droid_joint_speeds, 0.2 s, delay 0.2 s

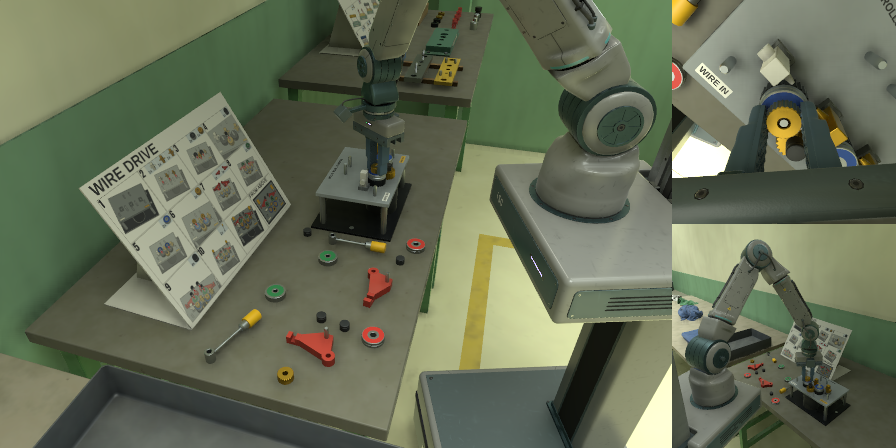R joints 4 35 -36 126 40 32 76, 391 -225 130, -1 0 -100, 56 -83 -1, 24. Torso joints 595. Base. Camera 512 746 677, -3 -81 -58, -100 4 -1

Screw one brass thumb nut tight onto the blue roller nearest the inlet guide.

[-0.10, 0.04, -0.12, 0.01, 0.12, 0.04, 0.41, 1.00, 0.000, 0.000, 0.000, 0.00]
